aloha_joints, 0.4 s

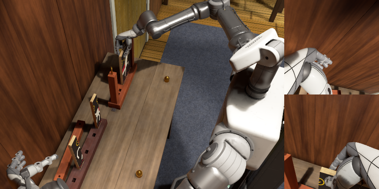R joints 57 75 -68 106 72 -32 54, 697 -300 253, 0 42 -91, 99 10 4, 3, tips 16 36 134, 18 62 135, 7 48 68, -11 46 60. L joints 31 52 27 104 86 -94 71, 619 435 488, 12 -91 -40, -92 -25 29, 104, tips 9 10 133, 25 -112 135, 7 -113 135, -11 -113 131. Torso joints 798. Base. Camera 155 692 1305, 25 -58 -78, -92 -39 0
[0.540, 0.908, 0.468, 1.812, 1.494, -1.636, 1.234, 1.00, 0.009, 0.010, 0.133, 0.025, -0.112, 0.135, 0.007, -0.113, 0.135, -0.011, -0.113, 0.131, 1.000, 1.312, -1.181, 1.850, 1.248, -0.559, 0.943, 0.03, 0.016, 0.036, 0.134, 0.018, 0.062, 0.135, 0.007, 0.048, 0.068, -0.011, 0.046, 0.060, 0.798, 0.000, 0.000, 0.000]

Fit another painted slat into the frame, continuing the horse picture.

[0.540, 0.908, 0.468, 1.812, 1.494, -1.636, 1.234, 1.00, 0.009, 0.010, 0.133, 0.025, -0.112, 0.135, 0.007, -0.113, 0.135, -0.011, -0.113, 0.131, 1.000, 1.311, -1.181, 1.850, 1.246, -0.558, 0.943, 0.10, 0.015, 0.030, 0.133, 0.017, 0.069, 0.134, 0.007, 0.048, 0.068, -0.011, 0.045, 0.062, 0.798, 0.000, 0.000, 0.000]
